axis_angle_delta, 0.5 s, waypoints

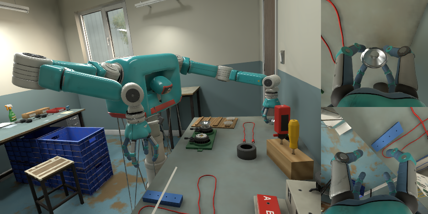R 306 -404 152, -1 -2 -100, 35 -94 1, 71, tips 0 -42 123, 42 0 123, 0 42 123, -42 0 123. L 572 364 55, 0 0 -100, 48 88 0, 56, tips 0 35 123, 35 0 123, 0 -35 123, -35 0 123. Base. Camera 748 -824 453, -61 76 -23, 79 59 -13

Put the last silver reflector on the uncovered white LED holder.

right position: 0.0 0.0 0.0; rotation: -0.01 -0.37 -0.93 0.3; gripper: 7.1; thumb: 0.0 0.0 0.0; index: 0.0 0.0 0.0; middle: 0.0 0.0 0.0
left position: 0.0 0.0 0.0; gripper: 4.1; thumb: 0.0 -0.6 -0.2; index: -0.9 0.0 -0.2; middle: 0.0 0.9 -0.2; ring: 0.9 0.0 -0.2
base: -0.7 -0.3 2.5
